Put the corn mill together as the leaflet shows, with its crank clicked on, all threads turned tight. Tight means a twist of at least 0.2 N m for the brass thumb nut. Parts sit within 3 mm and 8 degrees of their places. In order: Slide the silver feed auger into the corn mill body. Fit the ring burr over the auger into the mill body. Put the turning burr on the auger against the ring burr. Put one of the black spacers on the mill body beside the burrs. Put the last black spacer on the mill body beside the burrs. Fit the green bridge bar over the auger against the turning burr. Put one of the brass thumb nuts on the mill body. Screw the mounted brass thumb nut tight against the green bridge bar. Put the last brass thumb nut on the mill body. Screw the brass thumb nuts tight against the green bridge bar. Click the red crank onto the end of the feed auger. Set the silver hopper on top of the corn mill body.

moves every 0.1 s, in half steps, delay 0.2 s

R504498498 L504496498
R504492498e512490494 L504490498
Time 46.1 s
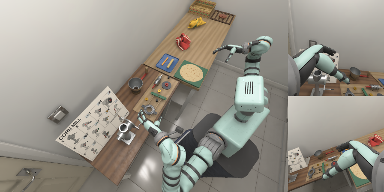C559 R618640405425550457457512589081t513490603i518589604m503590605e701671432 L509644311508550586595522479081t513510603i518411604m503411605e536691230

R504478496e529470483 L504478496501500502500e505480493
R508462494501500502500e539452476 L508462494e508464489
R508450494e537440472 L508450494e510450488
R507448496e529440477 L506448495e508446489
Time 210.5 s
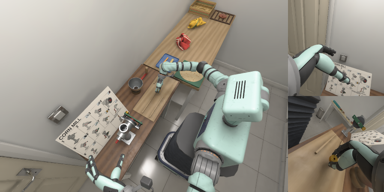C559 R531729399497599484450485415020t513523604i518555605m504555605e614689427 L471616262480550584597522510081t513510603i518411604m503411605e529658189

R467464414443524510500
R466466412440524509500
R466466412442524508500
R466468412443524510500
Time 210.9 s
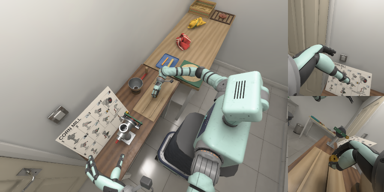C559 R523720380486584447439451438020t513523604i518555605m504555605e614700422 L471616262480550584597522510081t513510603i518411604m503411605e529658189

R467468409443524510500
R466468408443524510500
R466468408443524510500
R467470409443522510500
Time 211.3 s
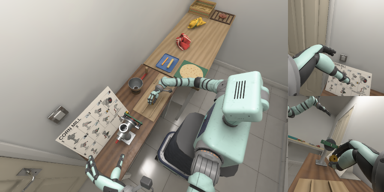C559 R514712360470553421435428476020t513523604i518555605m504555605e613716408 L471616262480550584597522510081t513510603i518411604m503411605e529658189

R468472411446522508500e485556360
R470476421459518507500e485538374
R476480436470514506500e484522390
R484488459479508503500
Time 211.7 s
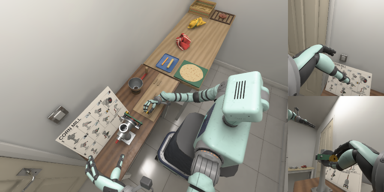C559 R506705340453515413440423519020t513523604i518555605m504555605e610731381 L471616262480550584597522510081t513510603i518411604m503411605e529658189

R490492476
R497496490498502501500
hold
hold
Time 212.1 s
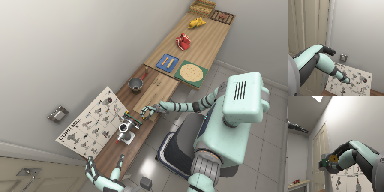C559 R501702330448500415443426535020t513523604i518555605m504555605e607734365 L471616262480550584597522510081t513510603i518411604m503411605e529658189

hold
R503498496
R502498495502498499500
R500498496
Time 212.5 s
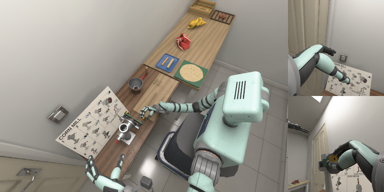C559 R501702330447499415444425536020t513523604i518555605m504555605e607734364 L471616262480550584597522510081t513510603i518411604m503411605e529658189

R500498496502498499500
R501496493
R499496494
R498498492
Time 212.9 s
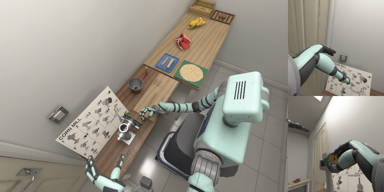C559 R500702328448501414443426534020t513523604i518555605m504555605e606734364 L471616262480550584597522510081t513510603i518411604m503411605e529658189

R498498492502500499500
R497496490
R497496490e493496504
R499498494e493498504
